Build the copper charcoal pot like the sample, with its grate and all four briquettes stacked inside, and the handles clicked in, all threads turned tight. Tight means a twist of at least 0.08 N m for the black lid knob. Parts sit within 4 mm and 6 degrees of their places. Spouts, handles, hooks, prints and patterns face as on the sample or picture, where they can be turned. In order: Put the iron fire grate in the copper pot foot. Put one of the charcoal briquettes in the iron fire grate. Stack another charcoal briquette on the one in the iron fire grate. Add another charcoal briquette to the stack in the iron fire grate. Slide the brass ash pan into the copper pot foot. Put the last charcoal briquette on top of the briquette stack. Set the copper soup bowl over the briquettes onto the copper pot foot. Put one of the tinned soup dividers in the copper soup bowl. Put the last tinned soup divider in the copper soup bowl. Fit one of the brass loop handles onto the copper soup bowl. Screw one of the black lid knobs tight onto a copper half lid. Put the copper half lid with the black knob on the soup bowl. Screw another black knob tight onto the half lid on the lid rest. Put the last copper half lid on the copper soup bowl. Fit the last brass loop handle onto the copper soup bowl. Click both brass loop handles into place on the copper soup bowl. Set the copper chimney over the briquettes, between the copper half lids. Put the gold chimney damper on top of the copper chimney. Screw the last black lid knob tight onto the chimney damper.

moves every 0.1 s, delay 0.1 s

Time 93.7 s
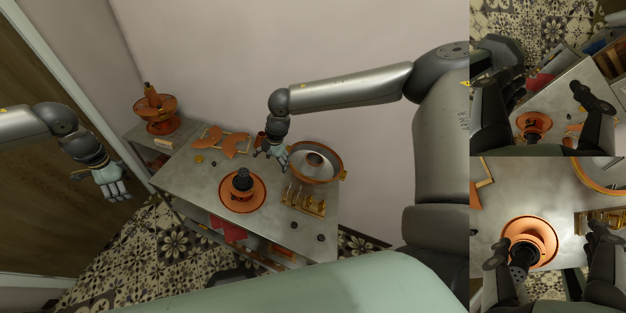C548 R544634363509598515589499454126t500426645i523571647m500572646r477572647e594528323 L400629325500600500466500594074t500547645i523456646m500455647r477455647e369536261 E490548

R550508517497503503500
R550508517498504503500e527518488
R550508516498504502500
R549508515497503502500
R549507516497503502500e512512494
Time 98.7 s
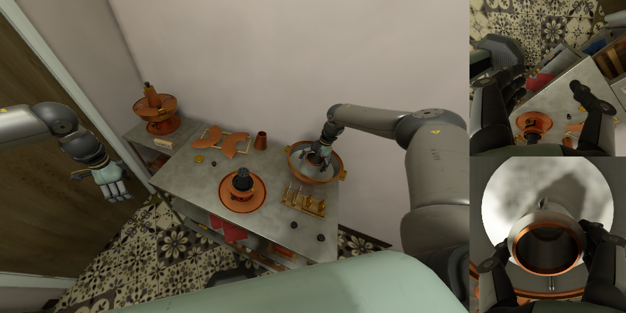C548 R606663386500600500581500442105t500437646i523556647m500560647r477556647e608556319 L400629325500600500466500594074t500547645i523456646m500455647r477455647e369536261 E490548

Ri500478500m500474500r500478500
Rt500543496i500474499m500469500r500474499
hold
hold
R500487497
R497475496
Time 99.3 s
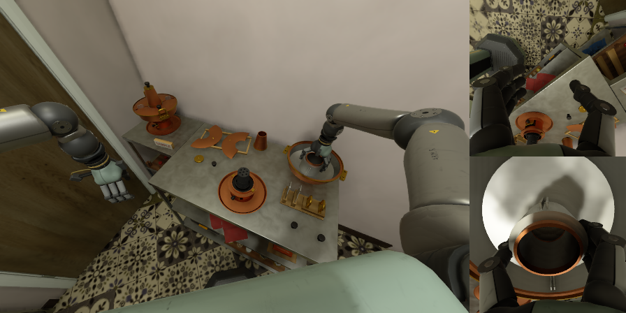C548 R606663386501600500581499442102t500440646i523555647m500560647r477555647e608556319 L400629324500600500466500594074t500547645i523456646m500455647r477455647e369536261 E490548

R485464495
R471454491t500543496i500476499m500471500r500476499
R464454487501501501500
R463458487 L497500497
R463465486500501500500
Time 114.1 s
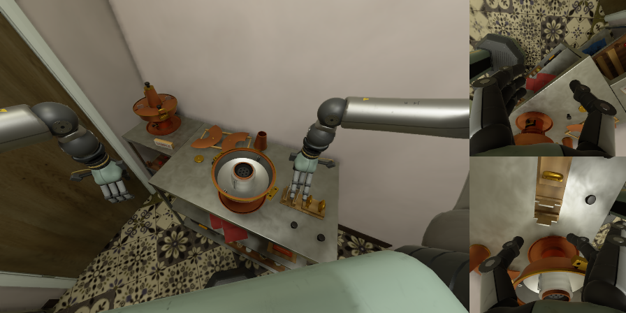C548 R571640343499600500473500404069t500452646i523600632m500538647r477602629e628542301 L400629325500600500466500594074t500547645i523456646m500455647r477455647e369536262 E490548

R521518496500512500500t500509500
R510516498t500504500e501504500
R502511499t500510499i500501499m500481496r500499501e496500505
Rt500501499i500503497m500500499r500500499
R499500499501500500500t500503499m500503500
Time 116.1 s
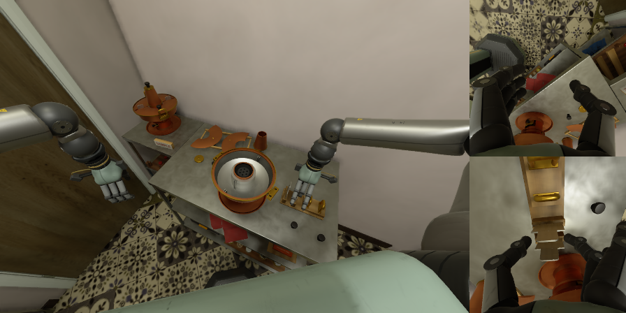C548 R577656341498600494459494409054t500463645i523602629m500535647r477598633e627549303 L400629325500600500466500594074t500547645i523456646m500455647r477455647e369536261 E490548

hold
Rr500504496
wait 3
R499499499r500504496
hold
hold
Rr500505496
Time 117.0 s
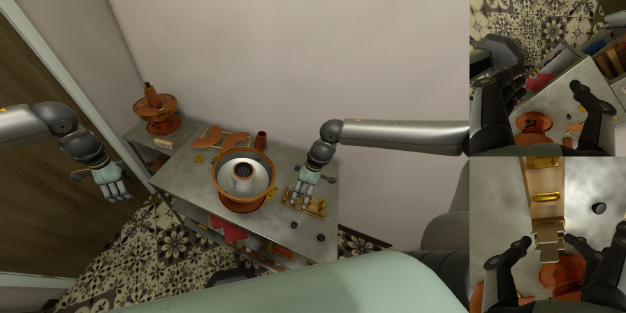C548 R576656341498600494459494409054t500463645i523602629m500535647r477598633e627549303 L400629325500600500466500594074t500547645i523456646m500455647r477455647e369536262 E490548

Rt500504500m500496500
Rt500507500m500493500
Rt500510500m500490500
Rt500512500m500488500
Rt500506500m500496500
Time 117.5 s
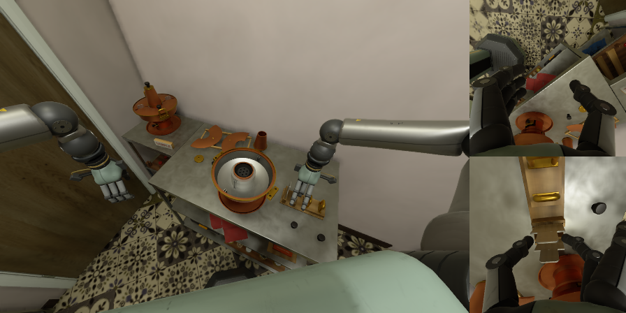C548 R576656341498600494459494409040t500470645i523602629m500527647r477601630e627549303 L400629325500600500466500594074t500547645i523456646m500455647r477455647e369536262 E490548

Rt500504499i500499501m500494498r500500499
Rt500507498i500494505m500487496r500497502
Rt500512496m500480493r500494505
Ri500494505r500494505
Rt500513496i500494505m500480494r500495504
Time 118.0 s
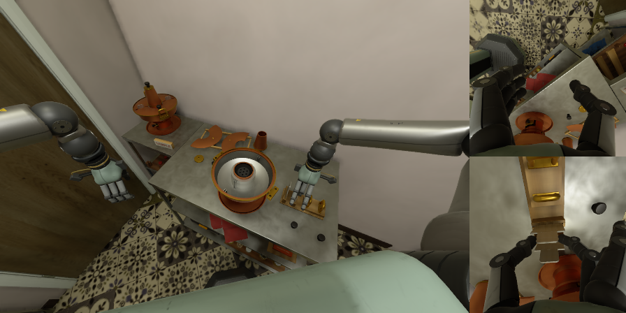C548 R576656341498600494459494409033t500473645i523598633m500524646r477595636e627549303 L400629325500600500466500594074t500547645i523456646m500455647r477455647e369536261 E490548

Ri500493505r500496503
Ri500493505
Ri500493504r500497502
R500492499i500493504
R500481499i500494504
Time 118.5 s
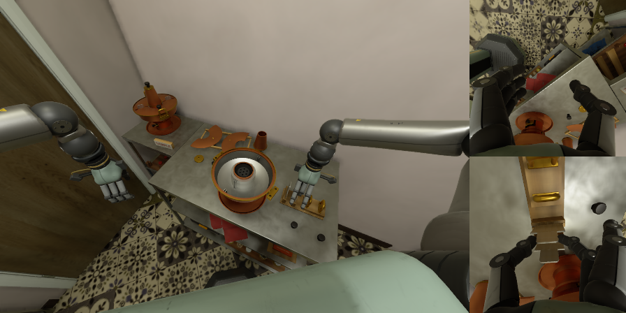C548 R576656341498600494459494409033t500473645i523589639m500523646r477590639e627549303 L400629325500600500466500594074t500547645i523456646m500455647r477455647e369536261 E490548

R498467499500499500500i500493504
R496456498500496500500
R487452497500488500500i500498501r500499500
R477454497500478500500i500499500e488476510
R469458497501470500500i500499500r500498501e479468516
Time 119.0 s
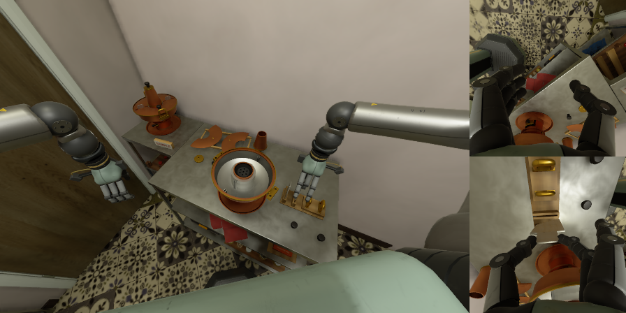C548 R574638341498600494467494406033t500473645i523581644m500523647r477588640e628543301 L400629325500600500466500594074t500547645i523456646m500455647r477455647e369536262 E490548

R465460497501465500500r500495502e474461517
R464462496501463500500i500498501r500495503e472461515
R465463496501463500500e471464513
R465465495501463500500i500498501r500495502e469463510
R464466495500463500500r500497501e467465509
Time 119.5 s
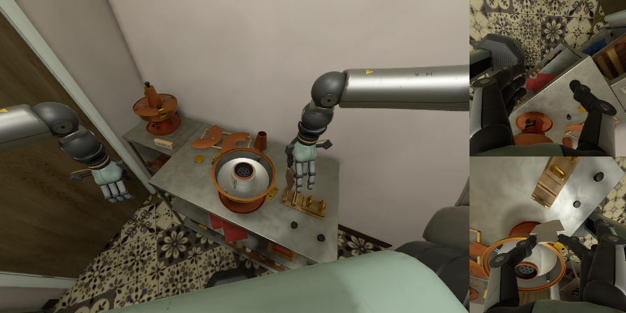C548 R554616339502600496536496407033t500473645i523579645m500523647r477583643e613520308 L400629325500600500466500594074t500547645i523456646m500455647r477455647e369536261 E490548

R465473496500464501500e470476509
R465483496500464501500r500498501e471483510
R465492496501464501500e471487511
R465496496501463501500e470490512
R465498496500464501500e471492511
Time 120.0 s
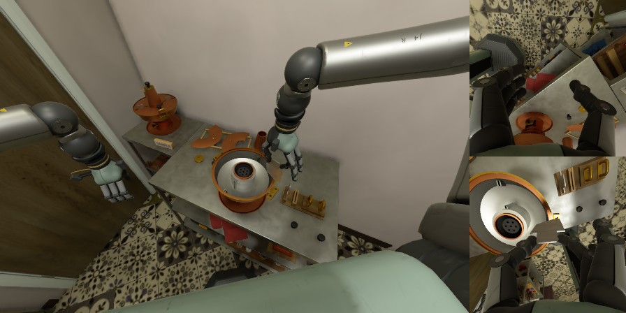C548 R537606337504600498584496445033t500473645i523578645m500523647r477579645e600511312 L400629325500600500466500594074t500547645i523456646m500455647r477455647e369536262 E490548

R466498496500464501500e470493510
R466498496500463502500e471493508
R466498496500463502500e471496509
R466498496501464501500e472499509
R466499496501464501500
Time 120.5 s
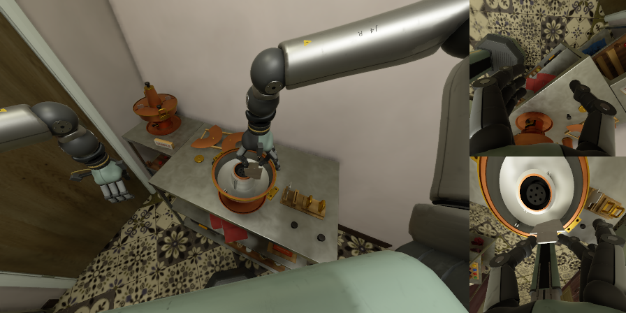C548 R518605336502600500599498512033t500473645i523578645m500523647r477578645e584507316 L400629325500600500466500594074t500547645i523456646m500455647r477455647e369536261 E490548

R467499496500465501500
R468499496499466502500
R473502496499470501500
R480507497500477501500
R490512498500487501500
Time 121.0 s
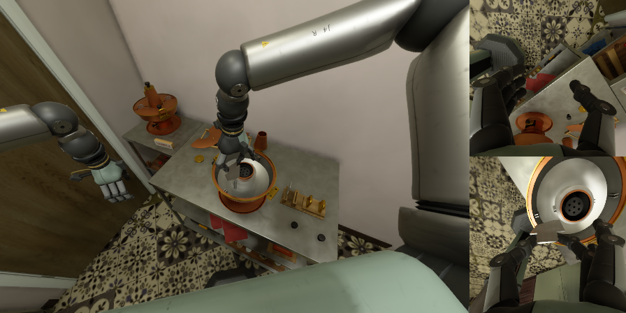C548 R500606334501600500573499569033t500473645i523578645m500523647r477578645e568505319 L400629325500600500466500594074t500547645i523456646m500455647r477455647e369536261 E490548

R497515499
R501511499
hold
R502500499
hold
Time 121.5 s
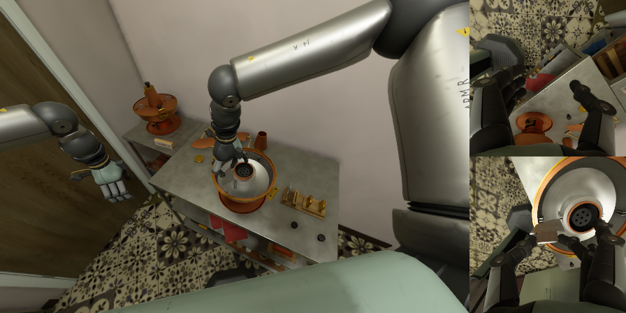C548 R497612333500600500564500577033t500473645i523578645m500523647r477578645e565508321 L400629325500600500466500594074t500547645i523456646m500455647r477455647e369536261 E490548

hold
hold
hold
R503499499
hold
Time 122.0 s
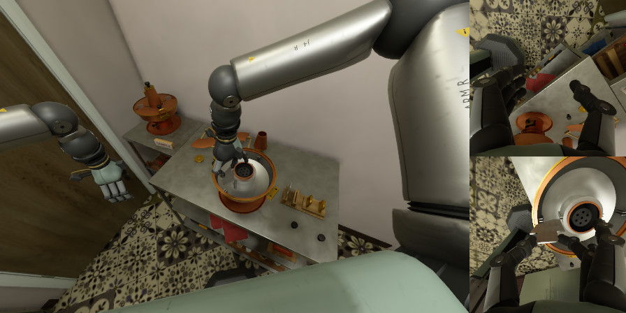C548 R497612333500600500564500577033t500473645i523578645m500523647r477578645e565508321 L400629325500600500466500594074t500547645i523456646m500455647r477455647e369536261 E490548

hold
hold
hold
hold
hold
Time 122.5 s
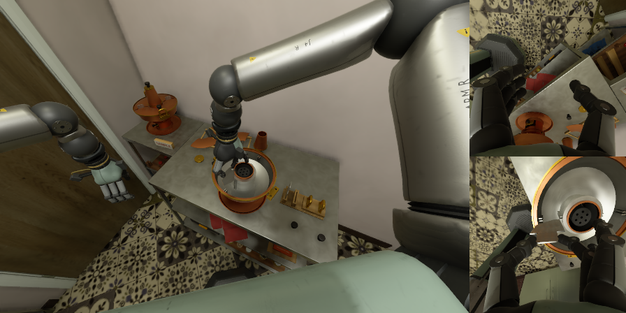C548 R497612333500600500564500577033t500473645i523578645m500523647r477578645e565508321 L400629325500600500466500594074t500547645i523456646m500455647r477455647e369536261 E490548

hold
hold
R502500500501500500500
R503502501502500499500
R503503500
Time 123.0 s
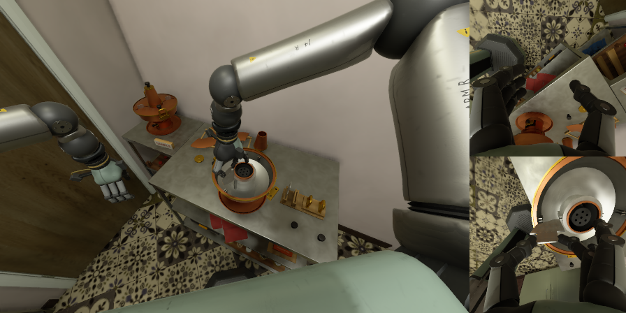C548 R498612334500600501564499577033t500473645i523578645m500523647r477578645e565508321 L400629325500600500466500594074t500547645i523456646m500455647r477455647e369536261 E490548

R503503500501499499500
R502502500
R502501499501500500500
R502501499
R501501499
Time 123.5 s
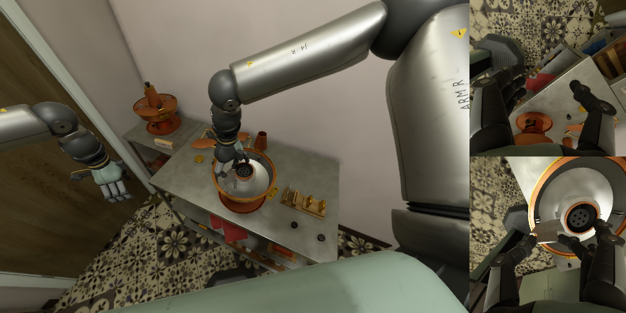C548 R498614334502600502564497577033t500473645i523578645m500523647r477578645e564509321 L400629325500600500466500594074t500547645i523456646m500455647r477455647e369536261 E490548

R501501499
hold
hold
hold
hold
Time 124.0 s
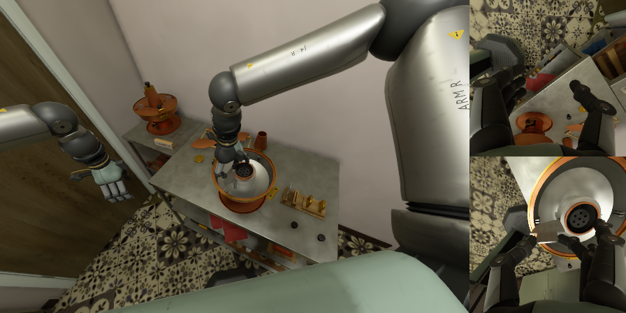C548 R498614334502600502564497577033t500473645i523578645m500523647r477578645e564509321 L400629325500600500466500594074t500547645i523456646m500455647r477455647e369536261 E490548

hold
R501500499
hold
R501500499
R501500499
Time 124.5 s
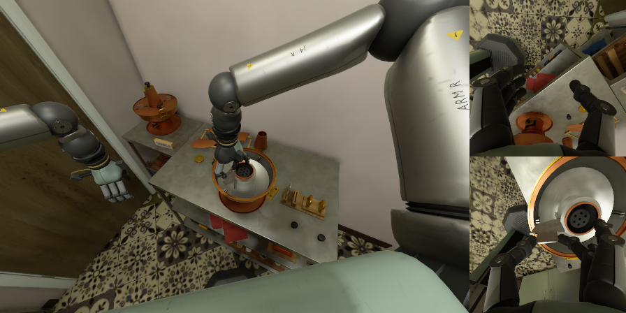C548 R498615334502600502564497577033t500473645i523578645m500523647r477578645e564509321 L400629325500600500466500594074t500547645i523456646m500455647r477455647e369536261 E490548

R501501499
R501503499
R501505499
R501505499
R502498500
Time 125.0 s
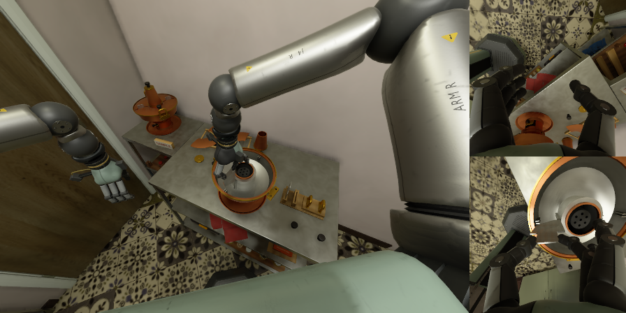C548 R498616334501600502564497577032t500473645i523578645m500523646r477578645e563510322 L400629325500600500466500594074t500547645i523456646m500455647r477455647e369536262 E490548

hold
hold
R501500499
hold
hold
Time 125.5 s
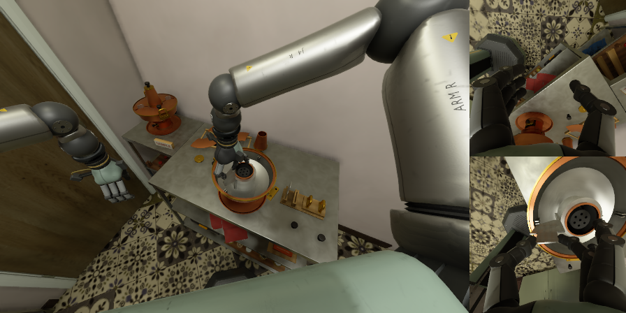C548 R498616334502600502564497577033t500473645i523578645m500523647r477578645e563510322 L400629325500600500466500594074t500547645i523456646m500455647r477455647e369536261 E490548

R501499499
hold
hold
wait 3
R501498499
R501496499
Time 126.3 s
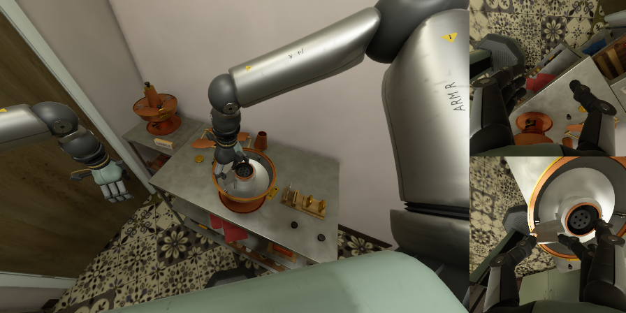C548 R498616334502600502564497577033t500473645i523578645m500523647r477578645e563510322 L400629325500600500466500594074t500547645i523456646m500455647r477455647e369536261 E490548

hold
R502498499
R502499498
R502499498
R502499498
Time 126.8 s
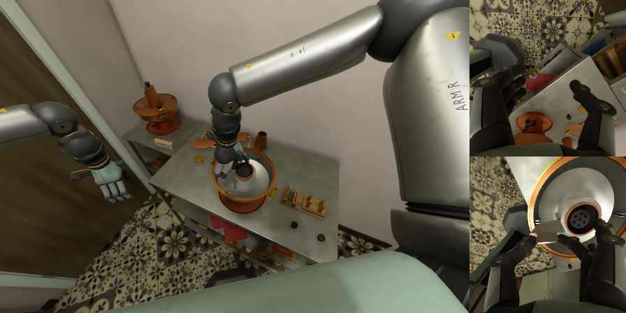C548 R498615334502600502564497577033t500473645i523578645m500523647r477578645e564510322 L400629325500600500466500594074t500547645i523456646m500455647r477455647e369536261 E490548

R503499499499500500500
hold
R502499499
R501499498500500501500
hold
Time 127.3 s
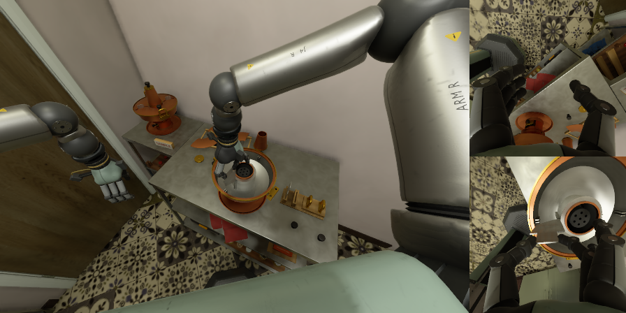C548 R498615334501600501564498577033t500473645i523578645m500523647r477578645e565510322 L400629325500600500466500594074t500547645i523456646m500455647r477455647e369536261 E490548

R501502499
R501504499
R501505499
R501505499
R502504499
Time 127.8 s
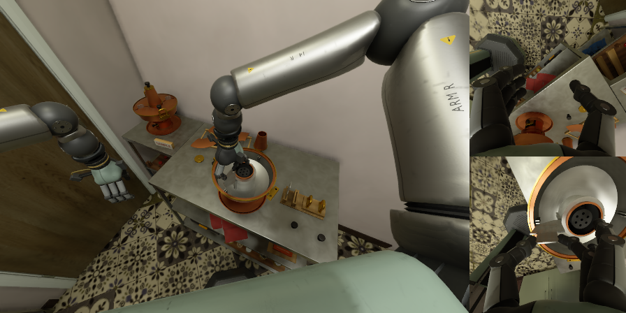C548 R498617334501600501564498577033t500473645i523578645m500523647r477578645e564511322 L400629325500600500466500594074t500547645i523456646m500455647r477455647e369536261 E490548

R502504499
R502505498
R501505498
R501505499
R502505500
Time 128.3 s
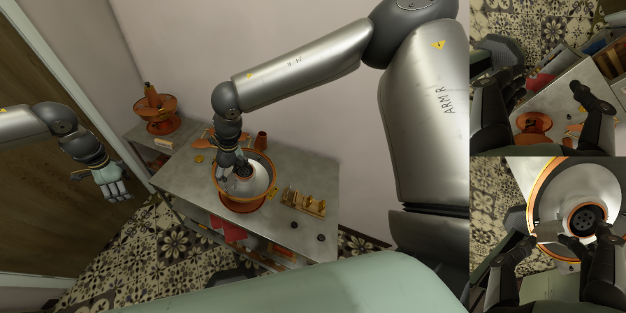C548 R498620334501600501564498577033t500473645i523578645m500523647r477578645e564513323 L400629325500600500466500594074t500547645i523456646m500455647r477455647e369536261 E490548

R502505499
R502504499
R501504499
R501505499
R501505499
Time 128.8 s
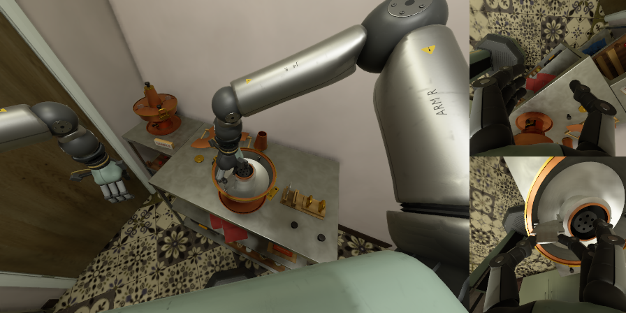C548 R498623334501600501564498577033t500473645i523578645m500523647r477578645e563515324 L400629325500600500466500594074t500547645i523456646m500455647r477455647e369536261 E490548

R501505499
R501505499
R502504499
R502504499
R502505499
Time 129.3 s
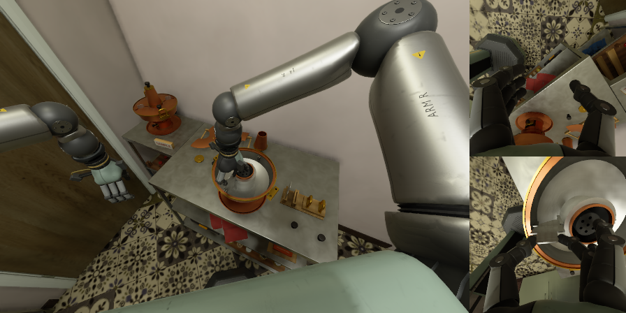C548 R499627334501600501564498577033t500473645i523578645m500523647r477578645e563517325 L400629325500600500466500594074t500547645i523456646m500455647r477455647e369536261 E490548

R501505499
R501505499
R501505500
R502504500
R502504499
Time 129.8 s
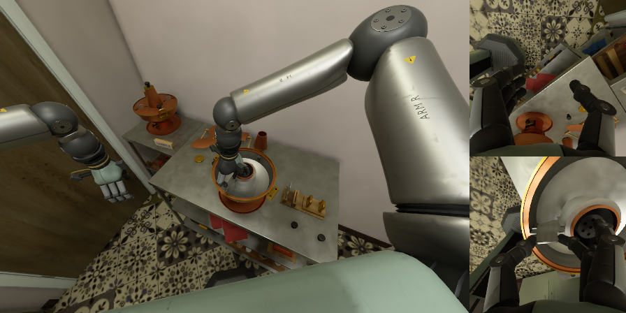C548 R499630334501600501564498577033t500473645i523578645m500523647r477578645e562519326 L400629325500600500466500594074t500547645i523456646m500455647r477455647e369536261 E490548

R502505499
R501505499
R501504499
hold
hold
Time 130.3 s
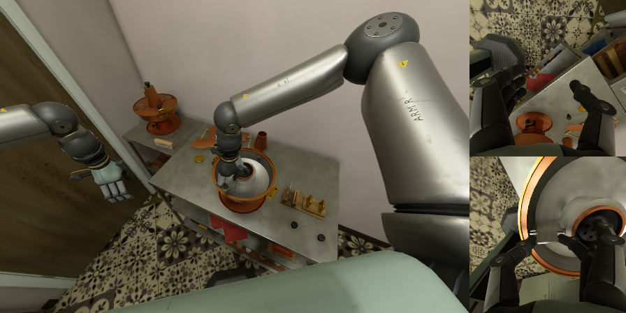C548 R499633334501600501564498577033t500473645i523578645m500523647r477578645e562521327 L400629325500600500466500594074t500547645i523456646m500455647r477455647e369536261 E490548

hold
R501499499t500508498m500487496
Rt500502499m500497499
Rt500499500m500501500
hold
Rt500499500
Rt500499500m500501500
Rt500496500m500503500
Rt500492500i500510495m500509500r500510495
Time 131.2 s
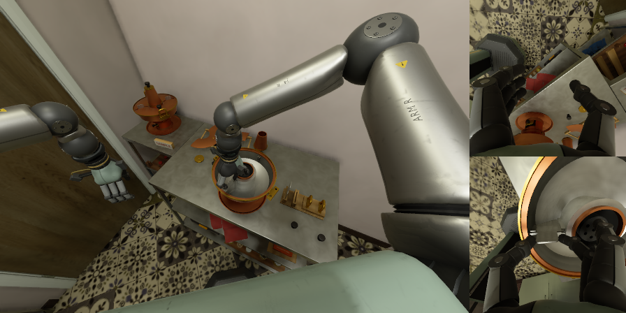C548 R499633334501600501564498577037t500471645i523578645m500526647r477578645e562521327 L400629325500600500466500594074t500547645i523456646m500455647r477455647e369536261 E490548

Rt500490500i500514492m500509500r500514492
Rt500493500i500514492r500514492
Rt500497500i500513491r500513491
Rt500501500i500512491r500512491
Rt500501500r500509493
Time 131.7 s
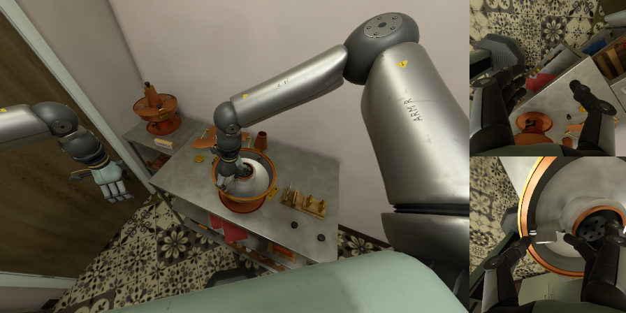C548 R499633334501600501564498577054t500463645i523593637m500534647r477593637e562521327 L400629325500600500466500594074t500547645i523456646m500455647r477455647e369536261 E490548

Ri500506495r500506495
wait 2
Rr500501499
hold
R501496499
R501486499
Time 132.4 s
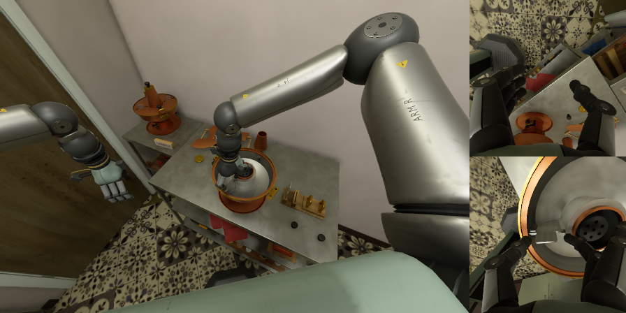C548 R499633334501600501564498577054t500463645i523602629m500535647r477602629e562521327 L400629325500600500466500594074t500547645i523456646m500455647r477455647e369536261 E490548

R504478500501503500500
R511476500500510500500
R518479501500519501500
R525489503500529501500e524497496
R530497505499534500500
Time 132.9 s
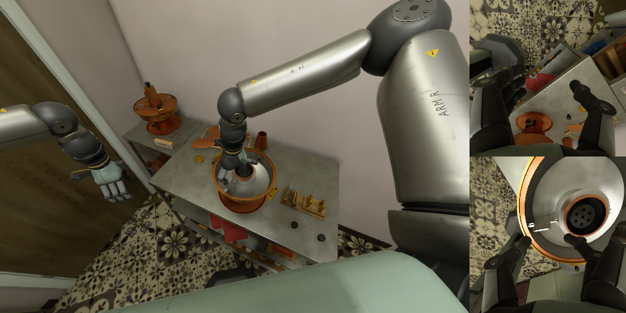C548 R504622335500600502578498562054t500463645i523602629m500535647r477602629e571515324 L400629325500600500466500594074t500547645i523456646m500455647r477455647e370536262 E490548

R532501505499536500500
R532501504500537500500
R532502504500536500500
R532502504500536500500
R531503504500536500500e523508495
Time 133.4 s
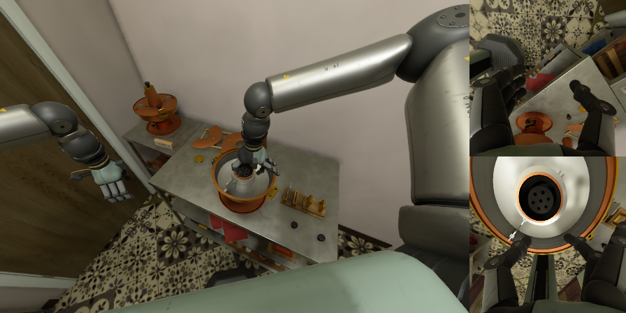C548 R519623338501600501600499506054t500463645i523602629m500535647r477602629e584519323 L400629325500600500466500594074t500547645i523456646m500455647r477455647e369536261 E490548

R531504504500537500500e523508494
R531504505500537500500e525508493
R532504504499536500500e525509492
R532503504500536500500e525508490
R532503504500536500500
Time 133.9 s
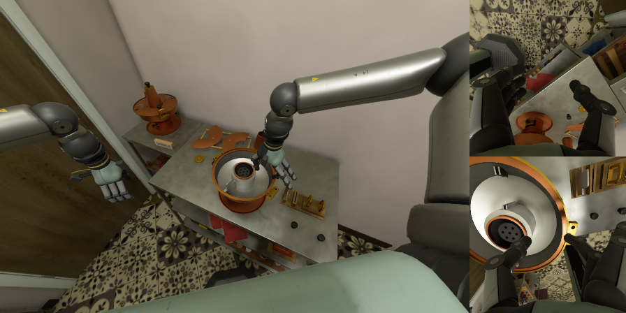C548 R535625341501600500581499441054t500463645i523602629m500535647r477602629e599523319 L400630325500600500466500594074t500547645i523456646m500455647r477455647e369536261 E490548

R531503504500536500500
R531504504500537500500
R531505504500537500500
R531507504500536500500
R531510504500536500500e517510489
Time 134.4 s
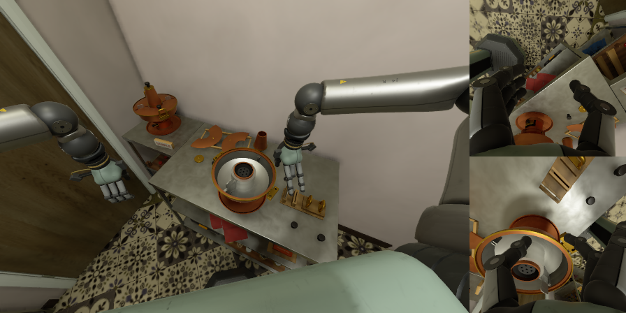C548 R551627344501600500525500403054t500463645i523602629m500535647r477602629e612529313 L400629325500600500466500594074t500547645i523456646m500455647r477455647e369536261 E490548

R530513504500535500500e515510490
R527516504501534500500e512512492
R522521502501528500500
R513526501500516500500
R506528500
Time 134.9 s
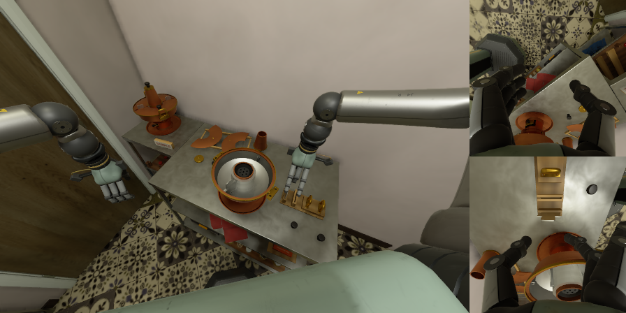C548 R566636347500600500463500407054t500463645i523602629m500535647r477602629e621536307 L400629325500600500466500594074t500547645i523456646m500455647r477455647e369536262 E490548

R503524500
R501516499
R500507499
hold
hold
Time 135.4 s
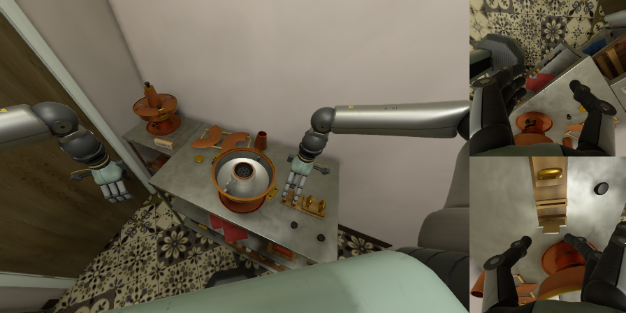C548 R568647347500600500459500409054t500463645i523602629m500535647r477602629e621541308 L400629325500600500466500594074t500547645i523456646m500455647r477455647e369536261 E490548

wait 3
R499499498
hold
R499499499
hold
hold
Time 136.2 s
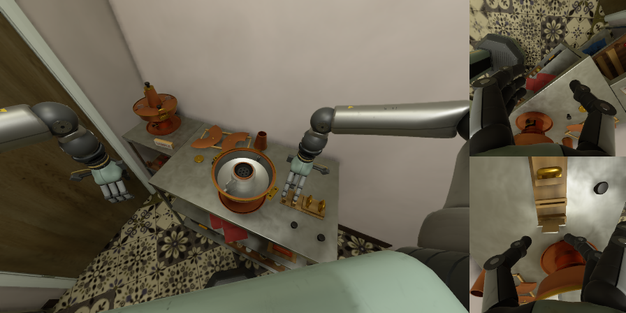C548 R567647347500600500459500409054t500463645i523602629m500535647r477602629e621541309 L400629325500600500466500594074t500547645i523456646m500455647r477455647e369536262 E490548

hold
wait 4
R499504497498500501500
R498510496496500502500
R498515496e497514505
R499517498498500501500
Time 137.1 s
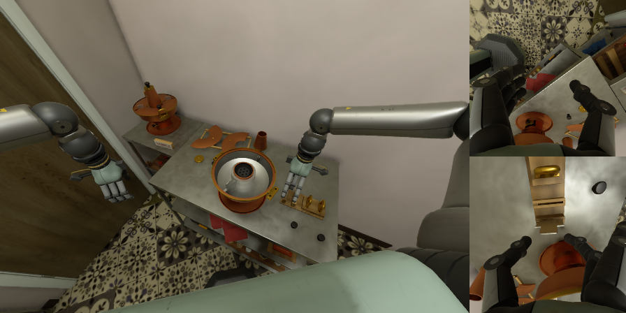C548 R567650346499600496459496409054t500463645i523602629m500535647r477602629e620544310 L400629325500600500466500594074t500547645i523456646m500455647r477455647e369536262 E490548

R501516498
R501512498
hold
R500501499
hold
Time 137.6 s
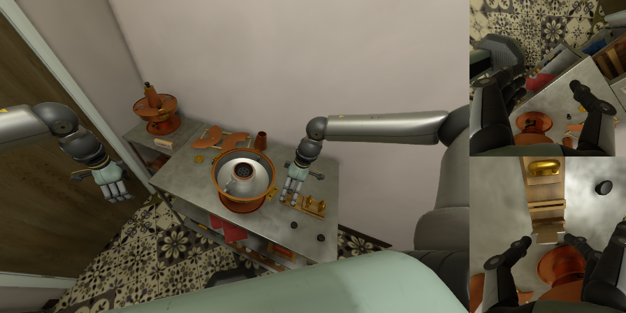C548 R567656346498600495459494409054t500463645i523602629m500535647r477602629e619547311 L400630325500600500466500594074t500547645i523456646m500455647r477455647e369536261 E490548

hold
Rt500502500m500498500
Rt500505500m500494500
Rt500508500m500491500
Rt500511500m500489500
Rt500512500m500489500
Rt500507500m500494500
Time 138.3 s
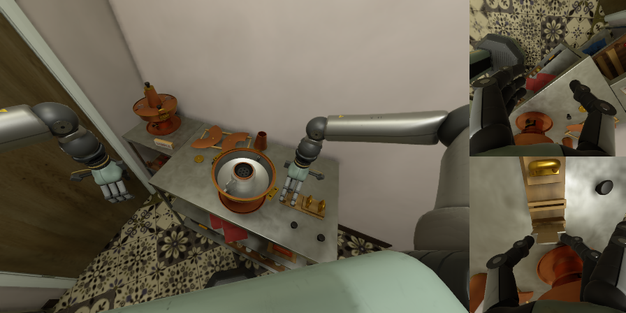C548 R567656346498600495459494409040t500469645i523602629m500527647r477602629e619547311 L400630325500600500466500594074t500547645i523456646m500455647r477455647e369536261 E490548

Rt500501500m500496499
Rt500505498i500498501m500488496r500497503
Rt500510497i500495504m500480493r500494505
Rt500513495i500494505m500479492r500494505
Rt500514496i500494505m500479493r500494505
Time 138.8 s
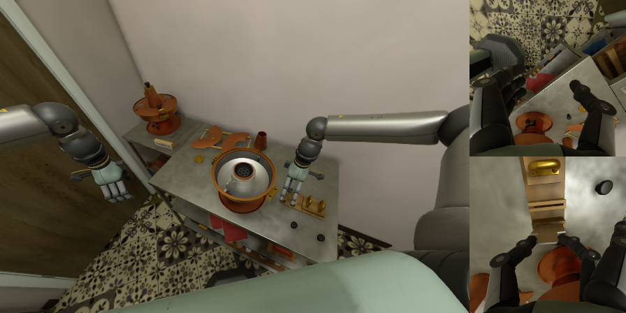C548 R567656346498600495459494409033t500473645i523599632m500524647r477599632e619547311 L400630325500600500466500594074t500547645i523456646m500455647r477455647e369536262 E490548

Ri500494505r500494505
R500499499i500493505r500493505
Ri500493505r500493505
Ri500493504r500494504
R500497499i500493504r500494504
